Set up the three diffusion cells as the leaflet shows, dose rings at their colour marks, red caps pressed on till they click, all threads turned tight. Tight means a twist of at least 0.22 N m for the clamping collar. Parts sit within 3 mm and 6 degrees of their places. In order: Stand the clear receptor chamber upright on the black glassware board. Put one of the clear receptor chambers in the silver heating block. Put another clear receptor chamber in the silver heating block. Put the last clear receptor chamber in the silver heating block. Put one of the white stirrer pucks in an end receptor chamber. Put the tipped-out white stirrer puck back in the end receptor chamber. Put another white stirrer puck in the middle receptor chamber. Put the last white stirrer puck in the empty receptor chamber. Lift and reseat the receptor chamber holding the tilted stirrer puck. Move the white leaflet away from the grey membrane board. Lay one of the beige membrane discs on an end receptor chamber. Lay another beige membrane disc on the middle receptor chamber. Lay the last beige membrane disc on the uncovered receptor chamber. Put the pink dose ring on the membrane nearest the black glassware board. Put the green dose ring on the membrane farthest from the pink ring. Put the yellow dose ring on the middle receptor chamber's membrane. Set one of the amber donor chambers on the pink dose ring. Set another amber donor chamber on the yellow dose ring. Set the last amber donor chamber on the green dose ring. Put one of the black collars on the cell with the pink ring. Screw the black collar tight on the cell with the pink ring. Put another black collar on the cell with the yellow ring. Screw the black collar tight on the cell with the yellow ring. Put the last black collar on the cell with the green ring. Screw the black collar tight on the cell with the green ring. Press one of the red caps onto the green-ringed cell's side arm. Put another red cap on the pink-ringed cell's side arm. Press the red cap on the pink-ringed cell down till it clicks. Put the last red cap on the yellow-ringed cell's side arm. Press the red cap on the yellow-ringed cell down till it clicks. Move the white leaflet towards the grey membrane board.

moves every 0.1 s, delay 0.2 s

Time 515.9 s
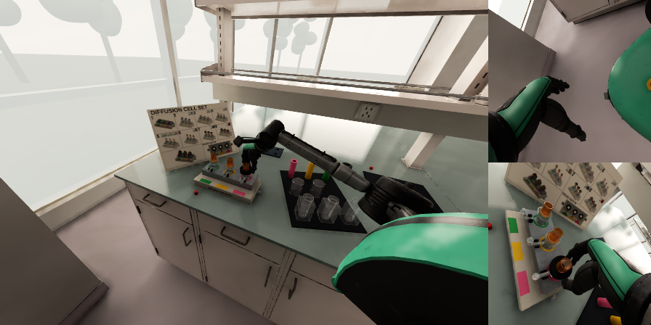C533 R514592388500600500464500593036t510520624i523574625m506568624r490543556l478542551e587561312 L424728204493598481546486412096t515512623i521394624m504394625r487393622l472396602e461602165 E468528

R495500499500508500500t513512498
R495499499500510500500i499491498m500499500
R494500499500510501500t513513498
R494500499500510501500
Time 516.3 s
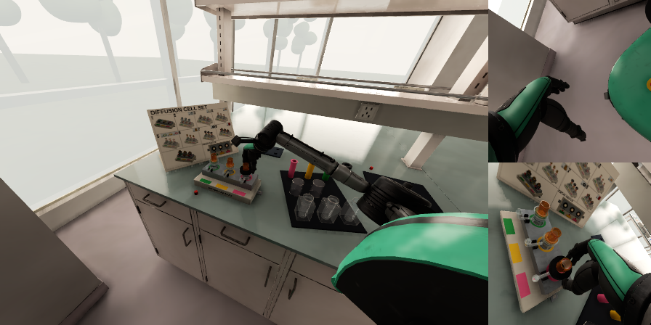C533 R515592389500600501473499596035t510520623i522573625m506568624r490543556l478542551e586561313 L424728205493598481546486412096t515512623i521394624m504394625r487393622l472396602e461602165 E468528

R495500499500509500500
R495500499500507500500
R494500499500505500500t514512498
R494500499499504500500i500493499m500501500
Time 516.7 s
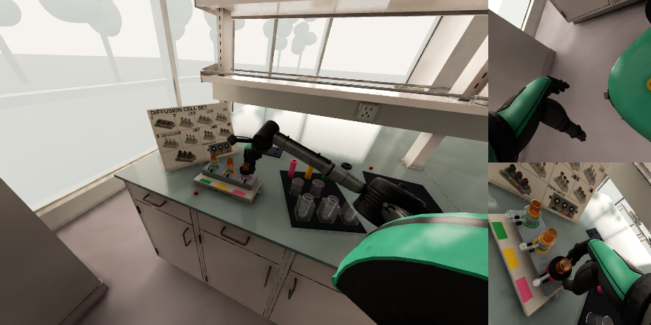C533 R515592389500600501485499599035t509520623i522573625m506567624r490543556l478542551e585562313 L424728205493598481546486412096t515512623i521394624m504394625r487393622l472396602e461602165 E468528

R493500499499503500500t513511498i500494499
R493500499500503500500t513510499
R493500499500504500500
R494500500500507500500t514511499
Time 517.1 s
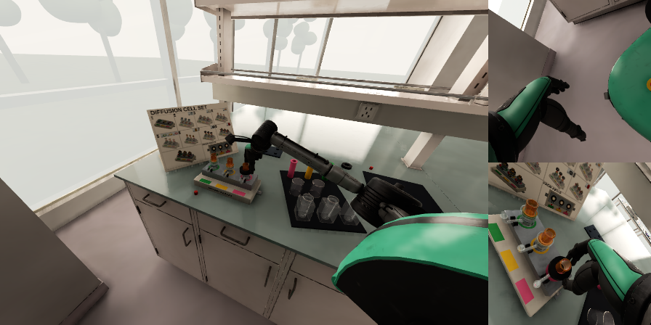C533 R515592388500600501489499599035t509521623i522572625m506568624r490543556l478542551e584563314 L424728205493598481546486412096t515512623i521394624m504394625r487393622l472396602e461602165 E468528

R494500500500508500500
R494500499500507500500
R493500499499505501500
R493500500499504501500t514510499i500496500
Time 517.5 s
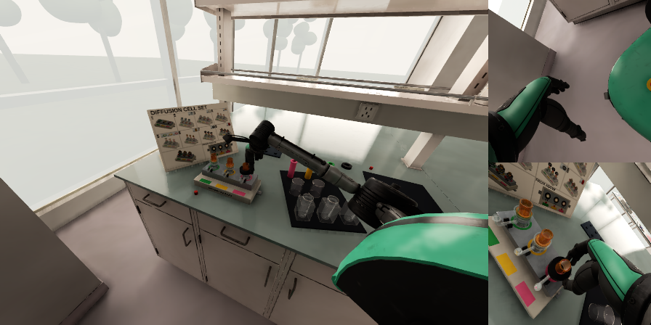C533 R515592388500600501499499600034t508521623i522571625m506568624r490543556l478542551e582563314 L424728205493598481546486412096t515512623i521394624m504394625r487393622l472396602e461602165 E468528

R493500500500503500500t514509499
R493500500500503500500t514508499m500501500
R493500500500503500500t513506500i499497500m500502501
Rt513505500
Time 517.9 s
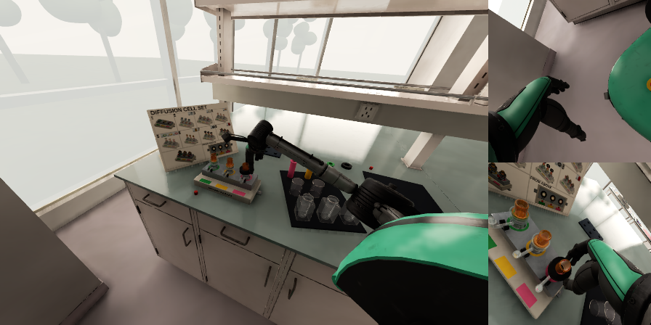C533 R515592388500600501503499600034t507521623i523571625m506569624r490543556l478542551e581564315 L424728205492598481546486412096t515512623i521394624m504394625r487393622l472396602e461602165 E468528

Rt513505500i500498499
Rt513504500i500499499m500501500
hold
R498500500500500500500t513505500i500498500
Rt513506500
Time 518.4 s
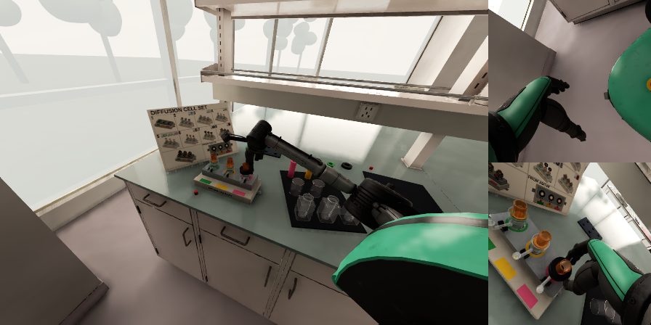C533 R515592388500600501505499600036t507520623i522572625m506571624r490543556l478542551e581564315 L424728205493598481546486412096t515512623i521394624m504394625r487393622l472396602e461602165 E468528

hold
hold
R495500500t508504500
R493500500499496500500t503501500i500499500
R493501500499482500500t500499500i500501500
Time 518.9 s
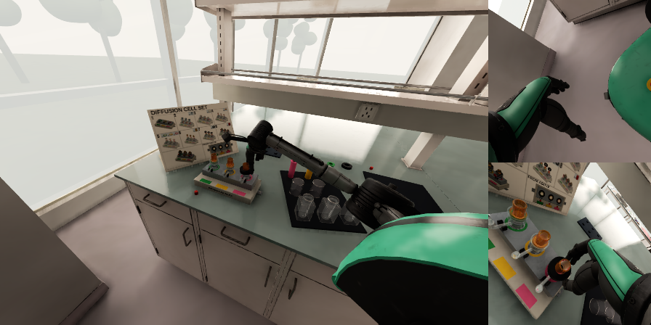C533 R515592388500600501504499600037t508520623i523572625m506571624r490543556l478542551e582564315 L424728205493598481546486412096t515512623i521394624m504394625r487393622l472396602e461602165 E468528

R494501499500467500500t501498500i500501500m500502500
R497500499500459500500t503498500i500501500m500503500
R499499499500458500500t503498500i500501500m500503500
R500500499500458501500t503495500i500504499m500506500r500499501l500499501
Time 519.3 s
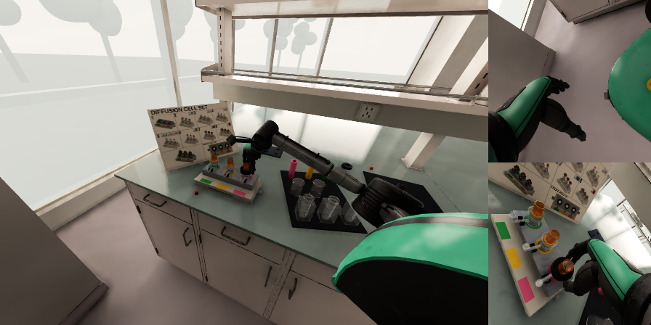C533 R514592388501600500466500594043t507517623i522576626m506573624r490543556l478542551e587562313 L424728205493598481546486412096t515512623i521394624m504394625r487393622l472396602e461602165 E468528

R500499500500461501500t505495501i501505500m500507501r500500503
R501499501501475501500t505497501i501505500r500499505l501498505
R501499501501490501500t504500501i501502500r500497505l501499504
R501500500500498500500r500498505l501498504
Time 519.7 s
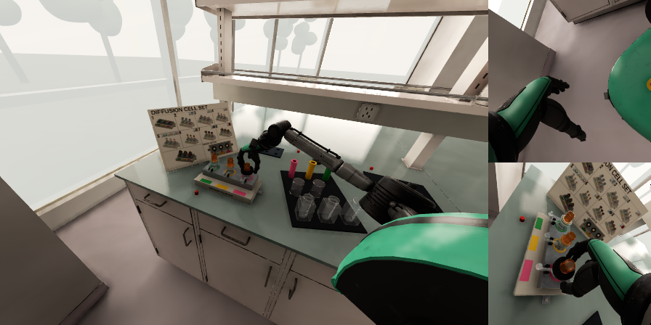C533 R513592388500600500426500567053t512512624i523580625m506579625r490543558l478541552e588560312 L424728205493598481546486412096t515512623i521394624m504394625r487393622l472396602e461602165 E468528

Rr500499505l501499503
Rr500500502l500500502
Rt501503500i500497500m501497500r500500502l500501503
R498501499499501500500t501505500i500492500m501495500
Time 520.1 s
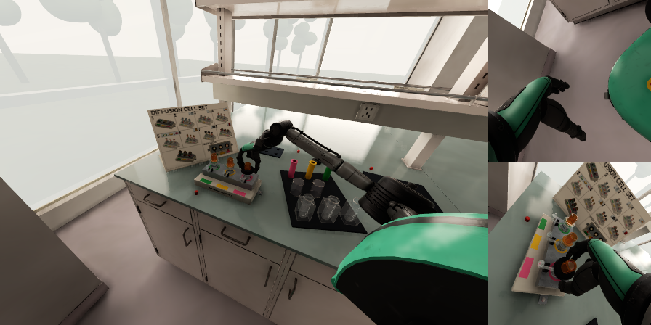C533 R514592388500600501423499564054t514512624i524581625m506580625r490540565l479538558e588560312 L424728205493598481546486412096t515512623i521394624m504394625r487393622l472396602e461602165 E468528

R496501498499506500500i500495500m500495500l500500501
R497501498499523499500t501500500i500501500m500495500
R499501499499540499500t501505500i500498500m500498500
R500501500500550500500t502516498i499493499m500494498r500500498l501500498
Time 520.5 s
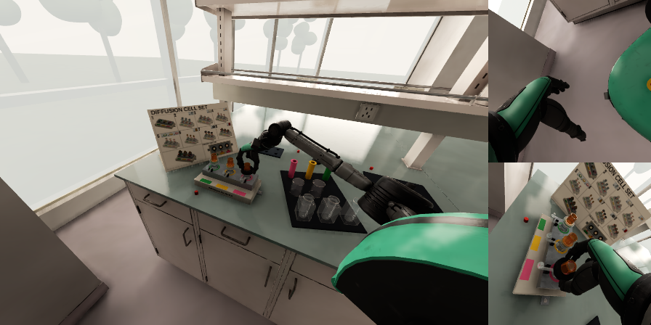C533 R513592388500600499432501574048t514514624i524578625m506576626r490540566l478539560e588561312 L424728205493598481546486412096t515512623i521394624m504394625r487393622l472396602e461602165 E468528

R499500501501553500500t503526494i499487498m499490496r500500497l501500497
R499500501500554499500t506528494i499487498m499489497r500500497
R498499501500554499500t510528493i498484497m500489497r500500497l501500497
R497499501500554499500t514526494r500500497
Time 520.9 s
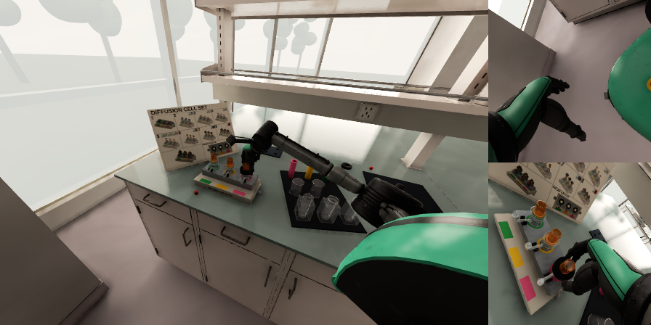C533 R513593388500600499498501600038t507520623i524575625m506570624r490540563l479539557e581564315 L424728205493598481546486412096t515512623i521394624m504394625r487393622l472396602e461602165 E468528

R495499501501550499500t517522495m500495499r500500497l501501498e453505513
R494499501501532499500t513515498i499492499m500499500r500500497l500500498
R493499502501513499500t514511499i499492499m500498500l500500498
R493499503500503500500t515506501i499493499m500499501r500501497l500500498
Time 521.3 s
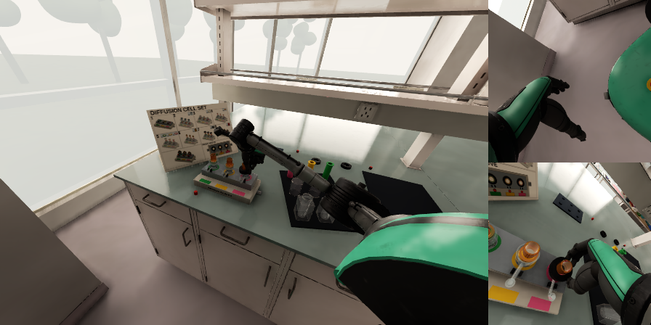C533 R514593388500600500558500581024t500528621i524571625m506564622r490540560l479540554e566567319 L424728205492598481546486412096t515512623i521394624m504394625r487393622l472396602e461602166 E468528

R498501501500498500500t516505501i499493499l500501498 B500500500
hold
Ri499493499m500499500r499501499l500501499
Rr499502499
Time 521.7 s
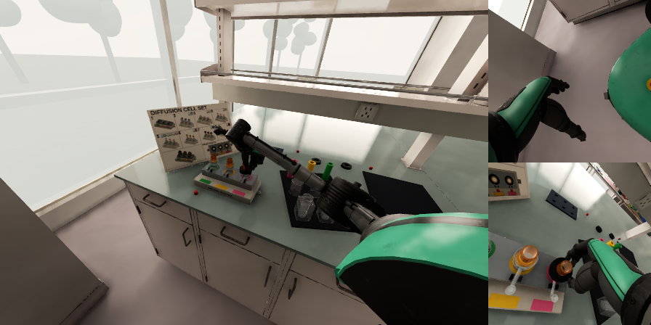C533 R515593387501600500559500581024t501528622i524570625m506563623r490541557l479540552e567567319 L424728205493598481546486412096t515512623i521394624m504394625r487393622l472396602e461602165 E468528

hold
R496500501500502500500t514503501i499495499m500501501l500501500
R496500501500506500500t514502502r500500501l500500501
R496500501500509500500t514501502i500496500m500502501r500500503l501500502
R495501501500510501500t513500502i500497500r500499504l501499503
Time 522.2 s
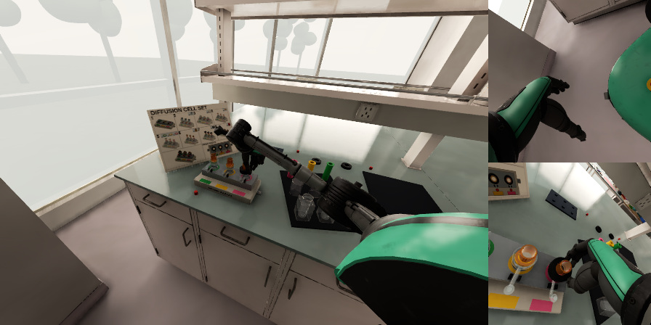C533 R515593387501600500561499579024t502527622i524569625m506563624r490542556l478541551e566567319 L424728205493598481546486412096t515512623i521394624m504394625r487393622l472396602e461602165 E468528

R495501502500510501500m500502501r500499504l501499503
R495501502500510500500t513499502r500499503l500499503
R494501502500510500500r500499503e489494505
R493501502500510500500t514500502i500498500m500499500l500500502e494485508
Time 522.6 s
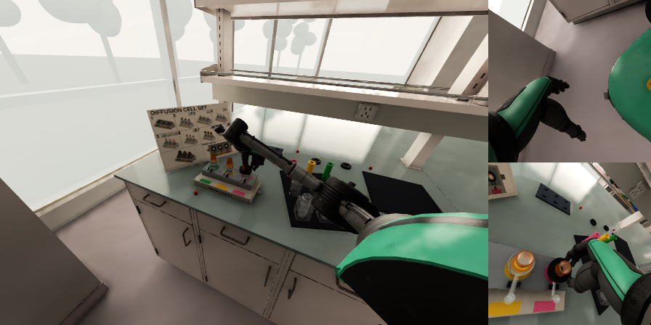C533 R515593387501600500572500570024t501527622i524568625m506565625r490541561l479540555e562567320 L424728205493598481546486412096t515512623i521394624m504394625r487393622l472396602e461602166 E468528

R495501503500509500500r500500502e498481508
R495501503500507500500l501500502e498485506
R494501503500505501500t515498502e497490504
R494501503500504501500t515499502i500498500m500499500r500500501e496493503
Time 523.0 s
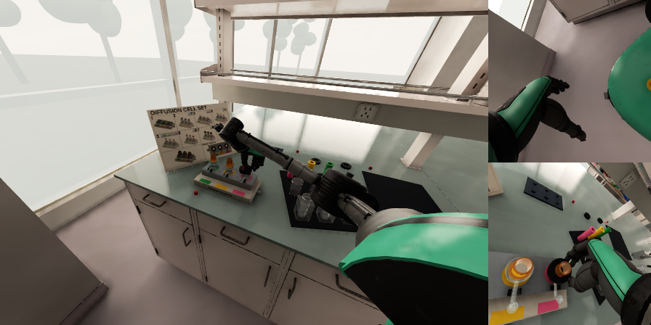C533 R515593387501600500579499561022t500529622i524567626m506564625r490541564l479540557e562562323 L424728205493598481546486412096t515512623i521394624m504394625r487393622l472396602e460602166 E468528

R494501504500503501500e496493503
R495500504500503500500e496492503
R495501504500504500500e495493503
R498501502500500500500e500501500
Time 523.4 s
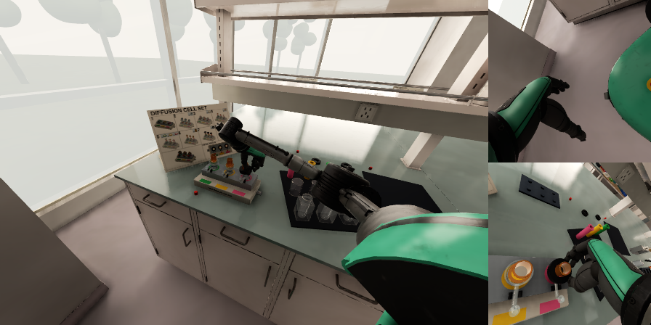C533 R515593387501600500582500558021t500529622i524567626m506564625r490541565l479540558e562559324 L424728205493598481546486412096t515512623i521394624m504394625r487393622l472396602e460602166 E468528

hold
hold
hold
hold
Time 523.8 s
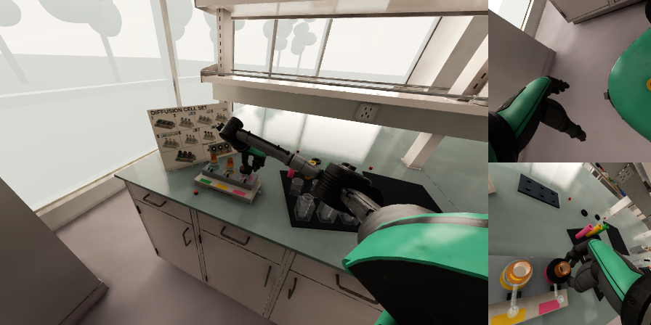C533 R516593387501600499582500558021t501529622i524566626m506563625r490541565l479540558e563559324 L424728205493598481546486412096t515512623i521394624m504394625r487393622l472396602e461602166 E468528

R499501501500500500500
hold
R498501502
Rt511495501i500505499m500508500
Rt510495501
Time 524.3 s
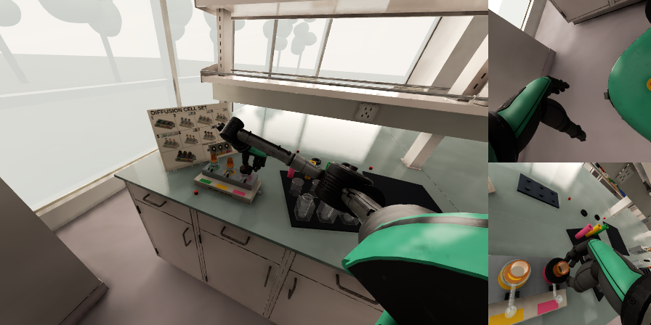C533 R517593386501600499581499558021t504528623i524565626m506563625r490541565l479540558e564559323 L424728205493598481546486412096t515512623i521394624m504394625r487393622l472396602e461602165 E468528

Rt509494501i500506500m500507500
Rt509491502i500508501m500508500r500500501l500499501
Rt511486502i500511500m500511500
Rt511485502i500510500m500510500
